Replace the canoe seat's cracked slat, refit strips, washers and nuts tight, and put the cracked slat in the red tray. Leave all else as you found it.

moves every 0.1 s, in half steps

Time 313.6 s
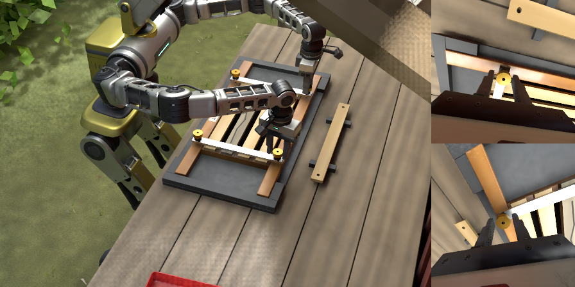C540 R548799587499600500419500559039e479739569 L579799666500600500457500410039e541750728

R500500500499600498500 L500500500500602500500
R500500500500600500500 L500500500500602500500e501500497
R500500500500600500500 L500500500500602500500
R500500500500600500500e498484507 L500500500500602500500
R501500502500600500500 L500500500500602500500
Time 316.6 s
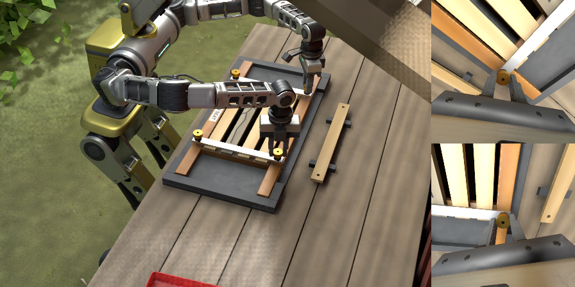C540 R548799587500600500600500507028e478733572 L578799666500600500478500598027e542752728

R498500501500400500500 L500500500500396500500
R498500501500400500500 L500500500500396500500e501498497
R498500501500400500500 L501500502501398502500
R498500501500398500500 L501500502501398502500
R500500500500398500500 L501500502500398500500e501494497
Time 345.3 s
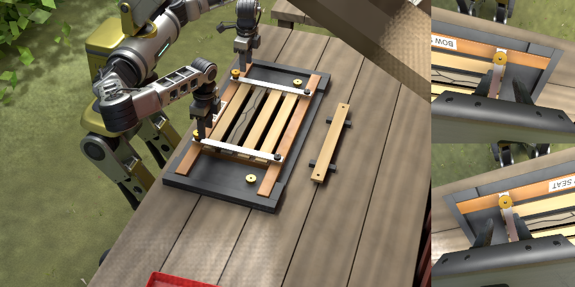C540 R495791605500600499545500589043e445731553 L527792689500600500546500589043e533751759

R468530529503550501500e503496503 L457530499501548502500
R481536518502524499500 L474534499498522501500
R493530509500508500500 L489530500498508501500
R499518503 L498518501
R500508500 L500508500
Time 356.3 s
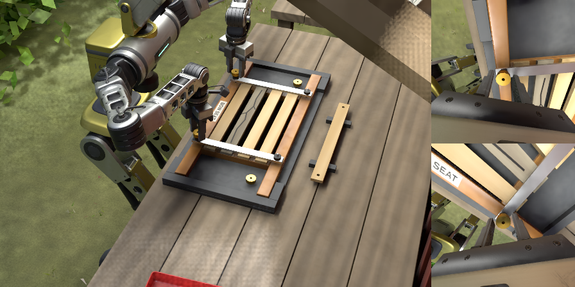C540 R490799609500600500544500410039e449745550 L520799689500600500573500431039e531743760

R500500500500590500500 L500500500500592500500
R500500500500602500500 L500500500500604500500
R500500500499608498500e496490500 L500500500500608500500
R500500500500608500500 L500500500500608500500
R500500500500608500500 L500500500500608500500e502506499
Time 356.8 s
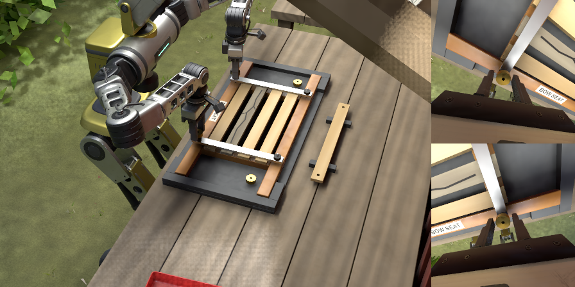C540 R490799609500600500450500414039e448742550 L520799689500600500482500402039e532746760

R500500500500608500500 L500500500500610500500
R500500500500608500500e497486503 L500500500500610500500
R500500500500608500500 L500500500500608500500
R500498500500608500500 L500500500500608500500
R500500500500608500500e496488501 L500500500500608500500e501504497
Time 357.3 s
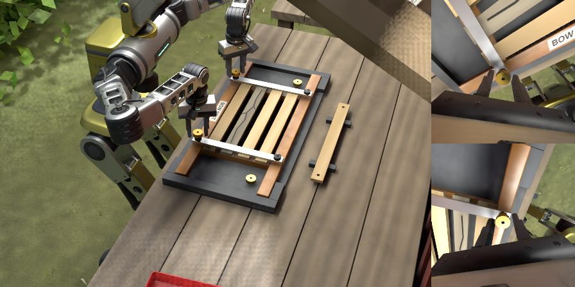C540 R490799609500600500400500499039e448740551 L520799689500600500406500465039e532749760

R500500500500608500500 L500500500500610500500
R500500500499608498500 L500500500500610500500
R500500500500608500500e497488503 L500500500500608500500
R500500500500608500500 L500500500500608500500
R500500500500608500500 L500500500500610500500e501504497
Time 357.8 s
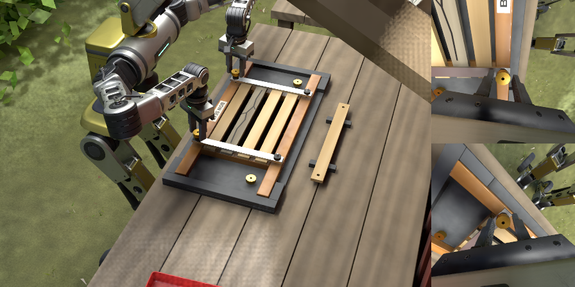C540 R490799609500600500448500585039e447736552 L520799689500600500423500563039e533751759

R500500500500608500500 L500502500500610500500
R500500500500608500500e498484505 L500500500500608500500
R500500500500608500500 L500500500500608500500
R500500500500608500500 L500500500500608500500
R500500500500608500500 L500500500500610500500
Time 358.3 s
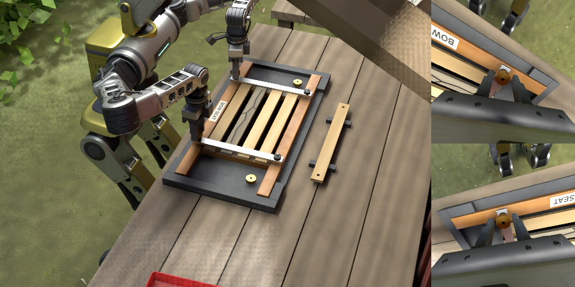C540 R490799609500600500546500589039e446734553 L520799689500600500515500599039e533753759

R500500500500608500500e498482507 L500500500500610500500e500504500
R500500500500608500500 L500500500498608501500
R500500500500610500500 L500500500498608501500
R500500500500608500500e497484508 L502500499499610498500
R500500500500608500500 L502500499499610498500e500502496
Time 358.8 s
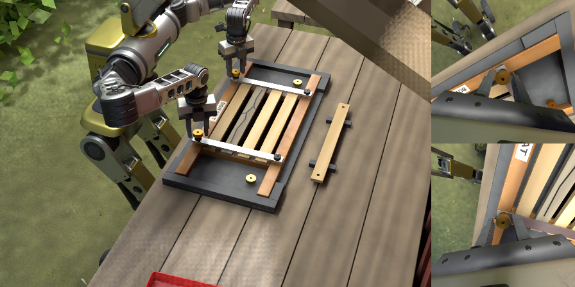C540 R490799609500600500600500505039e445729554 L520799689500600500593500536039e534756759

R500500500500600500500 L498500501500600500500
R500500500500562500500 L498500501500562500500
R500500500500522500500 L500500500500522500500
hold
hold
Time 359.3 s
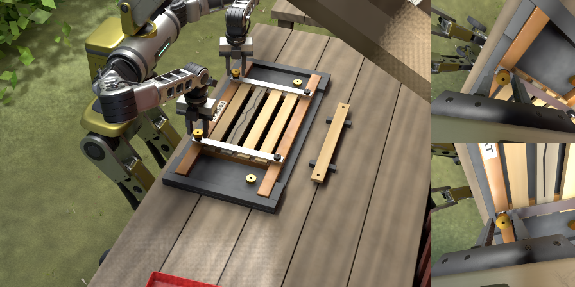C540 R490799609500600500595500467039e445727555 L520799689500600500600500499039e534756758

R500500500500488500461 L500500500500488500461
R500500500500472500500 L502500499500472500500
R500500500500450500500 L501500497500450500500
R500500500501428502500 L502500499500428500500
R500500500500410500500e503510497 L502500499500408500500
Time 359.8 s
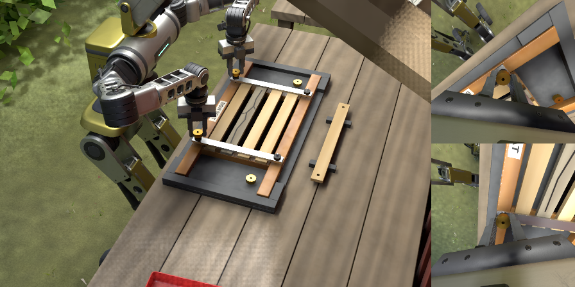C540 R490799609500600500599500512029e445729554 L520799689500600500591500542029e534756758

R500500500500398500500 L502500499500394500500
R500500500500392500500 L502500499500390500500e498486505
R500500500500392500500 L502500499500390500500
R500500500500392500500e503510497 L502500499500390500500
R500500500500392500500 L502500499500390500500
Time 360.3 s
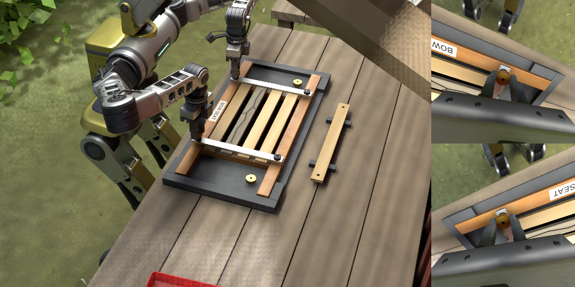C540 R490799609500600500541500591029e446733553 L520798689500600500510500599029e533753759

R500500500500392500500 L502500499500390500500
R500500500500392500500e501510497 L502500499500390500500
R500500500500390500500 L502500499500390500500e497486503
R500500500500390500500 L502500499500388500500
R500500500500392500500 L502500499500390500500
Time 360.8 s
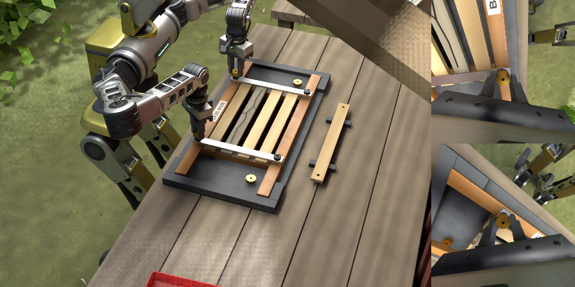C540 R490799609500600500443500582029e447736552 L520798688500600500419500559029e533751759

R500500500500392500500 L502500499500390500500
R500500500500392500500e501506497 L502500499500390500500
R500500500500392500500 L502500499500390500500
R500500500500392500500 L502500499500392500500e497486503
R500500500500392500500 L500500500500392500500
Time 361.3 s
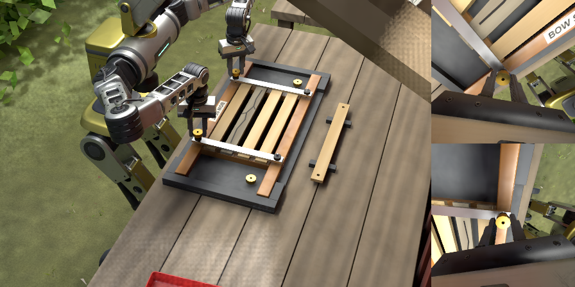C540 R490798609500600500400500493029e447739551 L520798688500600500408500460029e532748760

R500500500500392500500e501508497 L500500500500390500500
R500500500500392500500 L500500500500390500500
R500500500500390500500 L500500500500390500500
R500500500500390500500e499508498 L500500500500392500500e498488501
R500500500500392500500 L500500500500392500500
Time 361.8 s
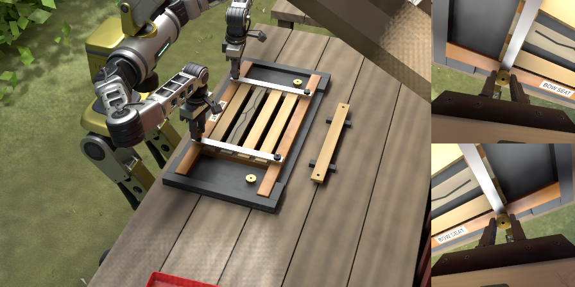C540 R490798609500600500455500411029e448742550 L520798689500600500488500401029e532746760

R500500500500392500500 L500500500500390500500
R500500500500392500500e501510497 L500500500500390500500
R500500500500392500500 L500500500500392500500
R500500500500392500500e500506500 L500500500500392500500e497484499
R500500500500400500500 L500500500500398500500
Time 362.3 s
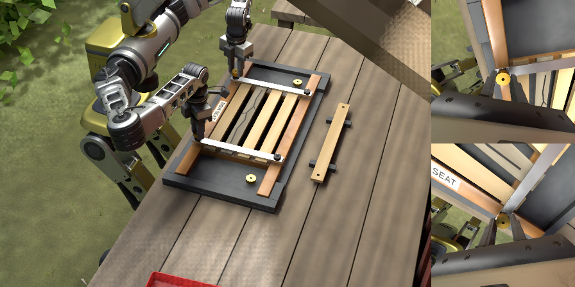C540 R490798609500600500553500415029e448745550 L520798689500600500579500439029e531743760

R500500500500438500500 L500500500500436500500
R500500500500478500500
L501500497500496500500
hold
hold
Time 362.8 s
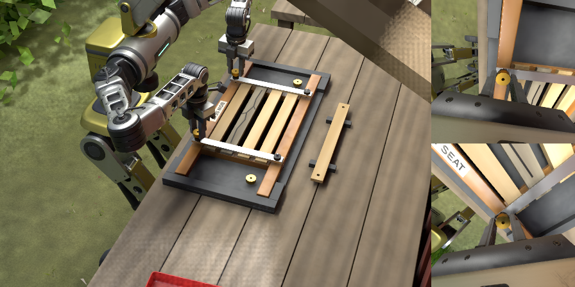C540 R490798609500600500567500426029e449745550 L520798689500600500589500455029e531742760

R500500500500512500510 L500500500500512500510
R500500500500526500500 L500500500500528500500
R500500500500550500500 L500500500500552500500
R500500500500572500500e499490503 L500500500500574500500
R500500500500590500500 L500502500500590500500
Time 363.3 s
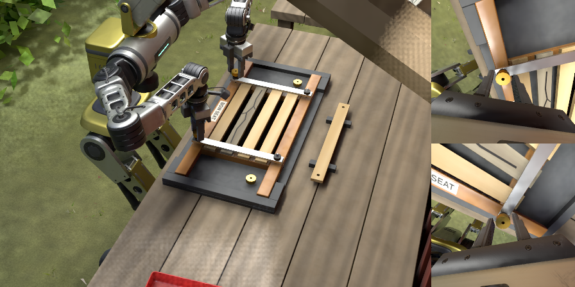C540 R490798609500600500528500404039e448744550 L520798689500600500560500420039e531744760

R500498500500602500500 L500500500500602500500e502506499
R500500500500608500500 L500500500501608502500
R500500500500608500500e496488501 L500500500501610502500
R500500500502608499500 L500500500500610500500
R500500500500608500500 L500500500500608500500e502506499
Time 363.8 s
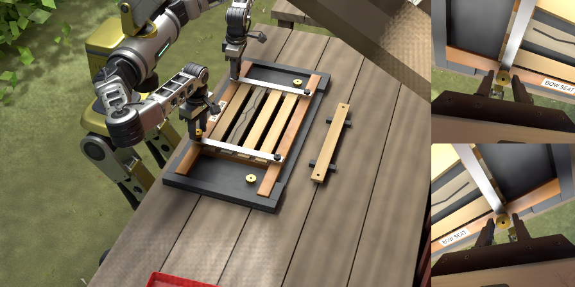C540 R490798609500600500433500426039e448742550 L520798689500600500462500407039e532747760

R500500500500608500500 L500500500500608500500
R500500500500608500500e496486501 L500500500500608500500
R500500500500608500500 L500500500500610500500
R500500500500608500500 L500500500500610500500
R500500500500608500500e494490502 L500502500500608500500e502506499
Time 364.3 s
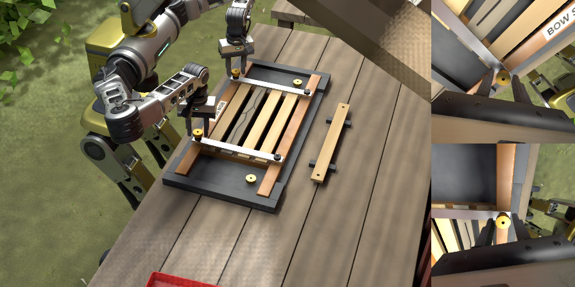C540 R490798609500600500402500519039e447739551 L520798689500600500401500485039e533749759

R500500500500608500500 L500500500500608500500
R500500500500608500500 L500498500500610500500
R500500500500608500500e497486503 L502500499500610500500
R500500500500608500500 L500500500500608500500
R500500500500608500500 L500500500500608500500
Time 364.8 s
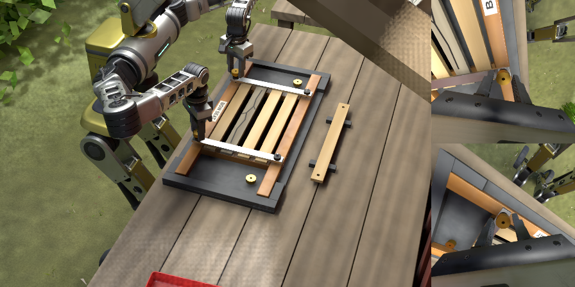C540 R490798609500600500466500594039e446736552 L520798689500600500437500578039e533751759

R500500500500608500500e498486505 L500500500500610500500e500504500
R500500500500608500500 L500500500500608500500
R498500501500608500500 L500500500500608500500
R500500500498608501500e500484504 L500502500500610500500
R500500500498608501500 L500500500500610500500
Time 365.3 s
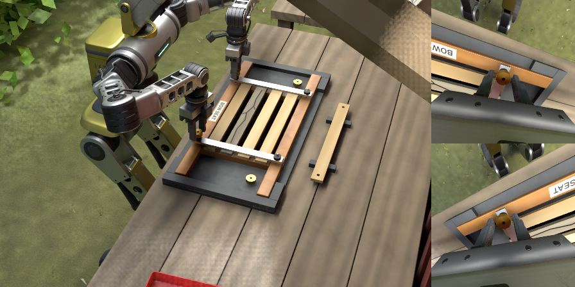C540 R490798609500600500564500577039e446732553 L520798688500600500536500593039e533754759

R500500500500608500500 L500500500500608500500e501502502
R500500500500608500500 L500500500500608500500
R500498500500608500500e497482508 L500500500500608500500
R500500500500608500500 L500500500500610500500
R500500500500600500500 L500500500500602500500
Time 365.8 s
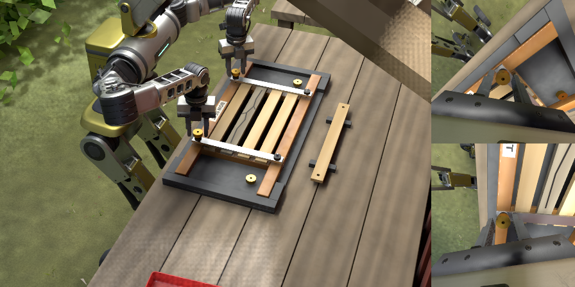C540 R490798609500600500599500486039e445729554 L520798688500600500599500517039e534756758

R500500500500562500500 L500500500500562500500
R500500500500522500500 L500500500500522500500
hold
hold
R500500500500488500461 L500500500500486500461
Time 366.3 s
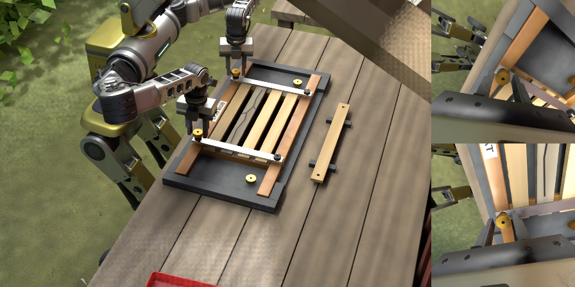C540 R490798609500600500595500469039e445728555 L520798688500600500600500500039e534757758

R500500500500474500500 L500500500500472500500
R500500500500450500500e502502499 L500500500500450500500
R500500500500428500500 L500500500500428500500
R500500500500410500500 L500500500500408500500e498490507
R500500500500398500500 L500500500500396500500
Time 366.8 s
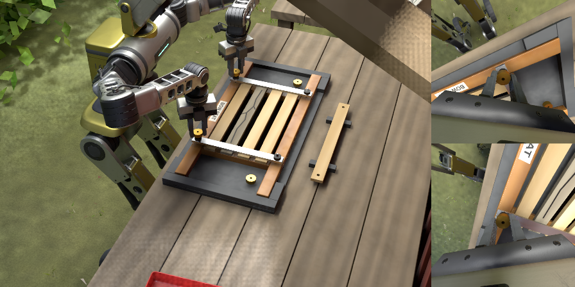C540 R490798609500600500595500531028e445730554 L520798688500600500580500560027e534755758

R500500500500392500500e502512495 L500500500500392500500
R500500500500392500500 L500500500500392500500
R500500500500392500500 L500500500500390500500
R500500500500392500500e500512496 L500500500500390500500e497488503
R500500500500392500500 L500500500500392500500
